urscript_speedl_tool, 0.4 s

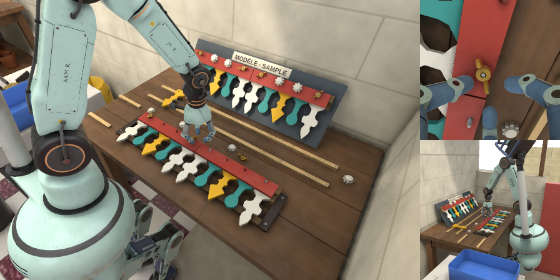R -50 617 619, -1 100 0, 79 1 61, 39, tips 0 -29 146, 24 13 146, -22 13 146. Base. Camera 676, -1 71 70, 100 2 0

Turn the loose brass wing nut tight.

speedl(in_tool([0.071, -0.009, 0.002, 0.00, 0.00, 0.00]), a=5)
rq_move(176)
set_thumb([0.000, 0.003, -0.001])
set_index([0.000, 0.000, 0.000])
set_middle([0.000, 0.000, 0.000])
set_base([0.000, 0.000, 0.000])
